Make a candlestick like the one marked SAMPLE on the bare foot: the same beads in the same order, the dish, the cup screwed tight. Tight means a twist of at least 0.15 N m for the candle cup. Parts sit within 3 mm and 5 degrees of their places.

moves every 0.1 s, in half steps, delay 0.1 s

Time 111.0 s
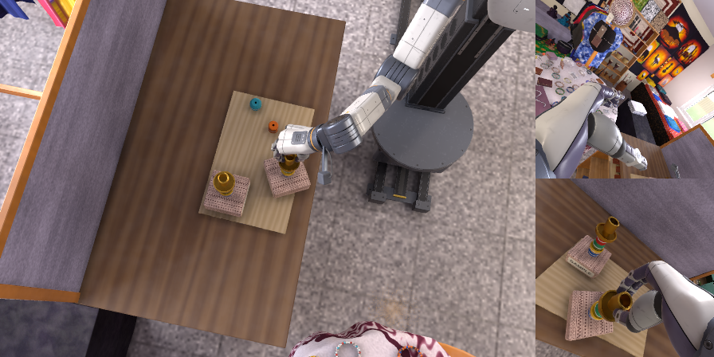C575 R517803350500600500403500524021t515528624i524564625m507563625r490543556l478542551e587793402 L652714313402520494494502600096t515512623i521394624m504394625r487393622l472396602e733779359

R501498498500558500500t502517495i498491497
R501498498500560500500t502519495i498490497m500490496
R501498498500560500500t503519494i498489497
R500498500500560500500
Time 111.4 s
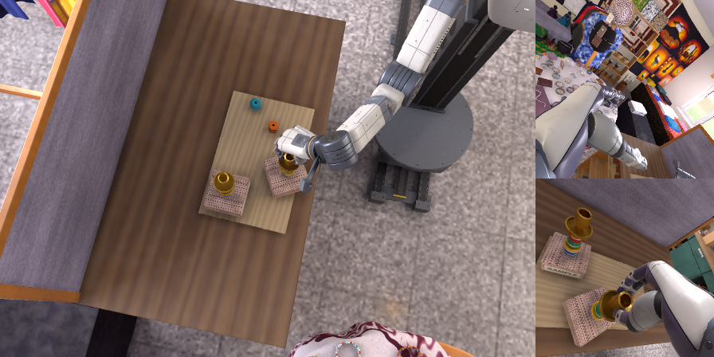C575 R517803350500600500420500560020t514528624i524564625m506563625r490543556l478542551e588786395 L653714313402520494494502600096t515512623i521394624m504394625r487393622l472396602e733779359

R500498500500558500500
R500498500500556500500
R500498500501536498500t502512497i499493498m499493497
hold
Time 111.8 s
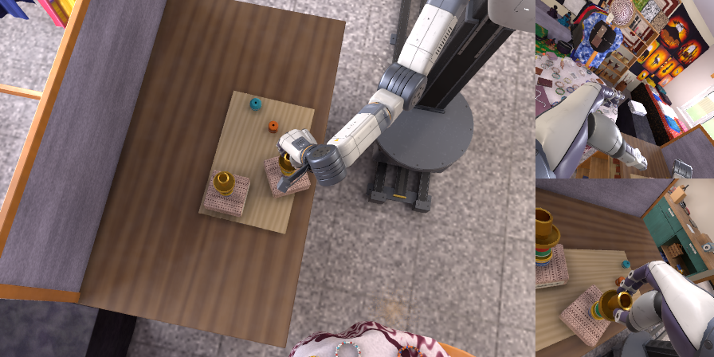C575 R517803350500600500450500586020t515528624i524564625m506563625r490543556l478542551e585776388 L653714313402520494494502600096t515512623i521394624m504394625r487393622l472396602e733779359

hold
hold
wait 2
R501498498500496500500t501507499i499496499m500497499
R501498498500492500500t500499500i500499500m500499500
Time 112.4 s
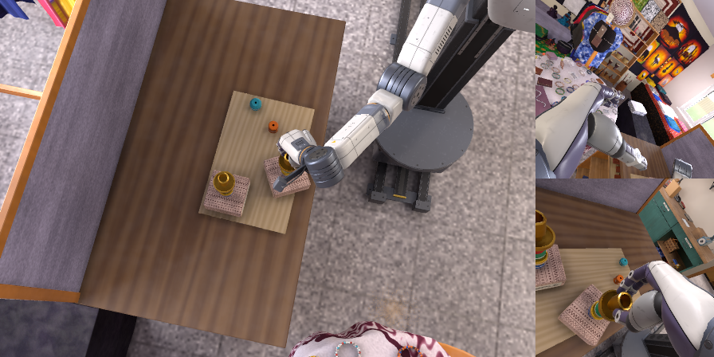C575 R517803350501600500451500587021t515527624i524564625m506563625r490543556l478542551e584774387 L653714313402520494494502600096t515512623i521394624m504394625r487393622l472396602e733779359

R503498499499484502500t500498500i500502500m500502500
R502498501500476500500t500496500i500504500m500504500
R500500500500462500500t500495500i500506500m500507500r500499502l500499501
R498500499500446500500t500497500m500507500r500500504l500499504
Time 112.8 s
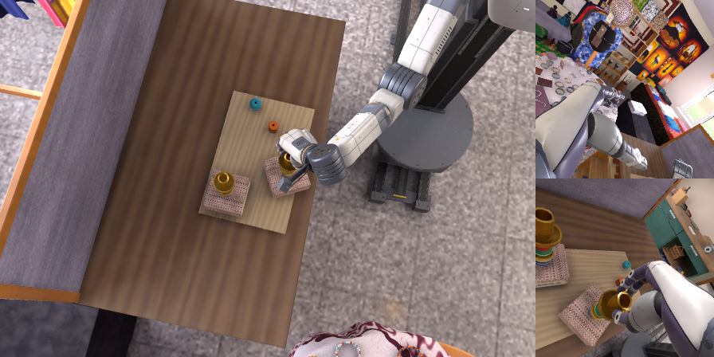C575 R517803350501600500440500580027t515524624i524568626m506566626r490543556l478542551e586779389 L653713313402520494494502600096t515512623i521394624m504394625r487393622l472396602e733779359

R500502500500422500500i500502500m501504500r500499504l500499503
R500502500500402500500t500501500l501499505
R501502503500390500500r500497504l500500503
R501500503500386500500r500498504l500500503
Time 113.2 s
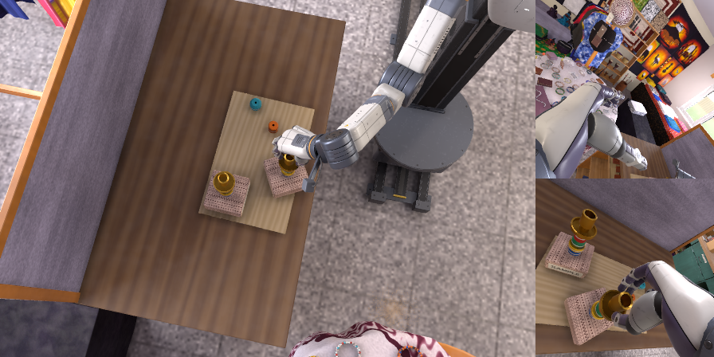C575 R517803349501600500410501543034t514522624i524571626m506571626r490542560l478540555e588788397 L653714313402520494494502600096t515512623i521394624m504394625r487393622l472396602e733779359

R499500502500388500500r500499504l500500502e477544577
R498500499500386500500r500500502
R497500501498386499500r500500502
R497500501498386499500l501499501
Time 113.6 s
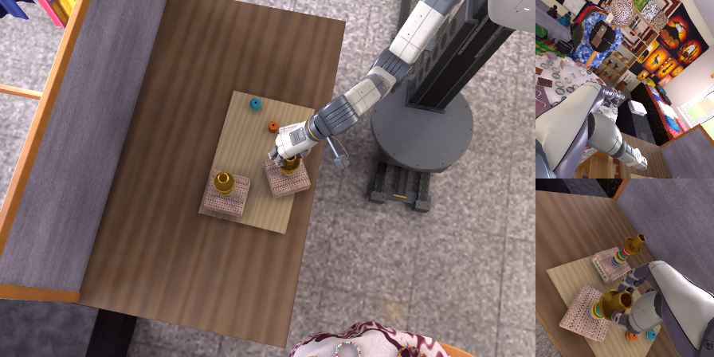C575 R517803349500600502410500456033t515523624i524571626m507571626r490540565l478540558e583798415 L653714313402520494494502600096t515512623i521394624m504394625r487393622l472396602e733779359

R499500502498386499500
R499500502499386497500
R497500501499388497500
R496500501499386497500
